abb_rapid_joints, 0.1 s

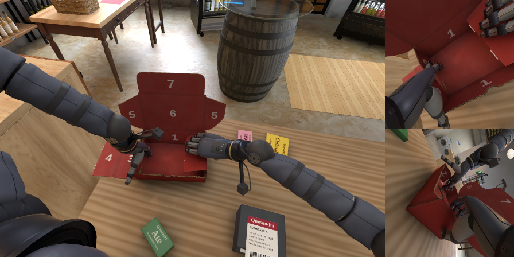R joints 47 21 -75 94 -108 31 122, 476 122 860, 42 39 -82, -28 91 29, 63, tips 15 18 124, 20 98 123, 3 93 125, -13 78 122, -28 80 109. L joints -61 126 17 126 61 -39 98, 344 285 839, -44 -22 -87, -82 -29 49, 96, tips -17 16 113, 21 -132 105, 5 -134 101, -15 -136 100, -31 -125 84. Torso joints 715. Base. Head 20 50. Camera 116 26 1423, 61 22 -76, 34 -94 0
T_ROB_R: MoveAbsJ [47.5,21.3,-74.7,93.9,-108.4,30.9,121.9], vmax, fine, tool0;
T_ROB_R: g_MoveTo 62.8;
T_ROB_R: Set_thumb [15.2,17.7,124.1];
T_ROB_R: Set_index [19.8,98.1,123.3];
T_ROB_R: Set_middle [2.6,92.8,125.3];
T_ROB_R: Set_ring [-12.6,78.2,121.8];
T_ROB_R: Set_little [-27.6,79.8,109.3];
T_ROB_L: MoveAbsJ [-60.9,125.5,16.6,125.7,61.1,-38.6,98.3], vmax, fine, tool0;
T_ROB_L: g_MoveTo 96.0;
T_ROB_L: Set_thumb [-17.4,15.9,113.4];
T_ROB_L: Set_index [21.0,-132.3,104.6];
T_ROB_L: Set_middle [5.0,-133.8,101.4];
T_ROB_L: Set_ring [-14.9,-135.5,100.3];
T_ROB_L: Set_little [-30.6,-124.6,83.9];
Set_torso [715.3];
Set_base [0.0,0.0,0.0];
Set_head [20.0,50.0];

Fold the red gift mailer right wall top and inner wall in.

T_ROB_R: MoveAbsJ [47.8,20.7,-75.0,92.0,-108.7,32.0,121.9], vmax, fine, tool0;
T_ROB_R: g_MoveTo 46.8;
T_ROB_R: Set_thumb [15.0,18.0,124.0];
T_ROB_R: Set_index [21.1,79.5,125.0];
T_ROB_R: Set_middle [4.0,79.7,125.4];
T_ROB_R: Set_ring [-12.6,77.6,121.7];
T_ROB_R: Set_little [-27.8,80.0,109.3];
T_ROB_L: MoveAbsJ [-61.4,126.9,16.2,124.0,65.4,-36.7,95.5], vmax, fine, tool0;
T_ROB_L: Set_thumb [-17.4,15.2,113.5];
T_ROB_L: Set_index [20.7,-131.3,105.5];
T_ROB_L: Set_middle [4.5,-129.7,104.7];
T_ROB_L: Set_ring [-14.0,-131.6,103.9];
T_ROB_L: Set_little [-30.8,-125.4,82.8];
Set_torso [714.0];
